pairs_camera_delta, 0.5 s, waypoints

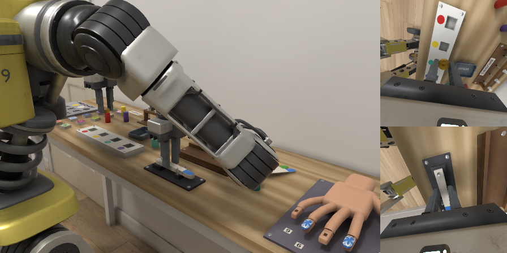R -51 90 767, -1 94 33, 68 -23 69, 22. L -279 -62 962, -1 94 33, 63 -25 74, 25. Base. Camera 377, 1 -94 -33

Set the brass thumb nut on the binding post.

R: position x=+12 y=-43 z=-9 rotation rx=+0.3 ry=-21.4 rz=-7.5 grip=+8 | L: position x=+55 y=+30 z=-61 rotation rx=+0.2 ry=-41.1 rz=-14.8 grip=-25 | base forward=+0 left=+0 turn_left=+0.0
